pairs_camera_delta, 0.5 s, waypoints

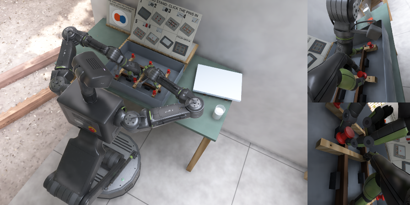R -13 -150 1490, 23 36 90, -49 -76 43, 96, tips 14 -36 106, 21 126 110, 4 127 111, -13 128 108, -30 122 87. L -116 -146 1412, 0 54 84, -100 4 -2, 1, tips 16 -35 125, 16 -57 125, 6 -45 67, -10 -42 59, -22 -40 54. Base. Camera 2002, 6 -55 -84

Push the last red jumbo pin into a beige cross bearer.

R: position x=+1 y=+15 z=+13 rotation rx=-3.6 ry=+1.1 rz=-1.0 thumb thumb_x=+3 thumb_y=+2 thumb_z=+1 index index_x=+9 index_y=-22 index_z=+10 middle middle_x=+0 middle_y=+0 middle_z=+0 ring ring_x=+0 ring_y=+0 ring_z=+0 little little_x=+0 little_y=+1 little_z=-1 | L: position x=+0 y=+12 z=+18 rotation rx=-1.0 ry=-0.6 rz=+0.7 grip=-1 thumb thumb_x=+0 thumb_y=-5 thumb_z=-2 index index_x=+1 index_y=+5 index_z=-1 middle middle_x=+0 middle_y=+0 middle_z=+0 ring ring_x=+0 ring_y=+0 ring_z=+0 little little_x=+0 little_y=+0 little_z=+1 | base forward=+0 left=+0 turn_left=+0.0
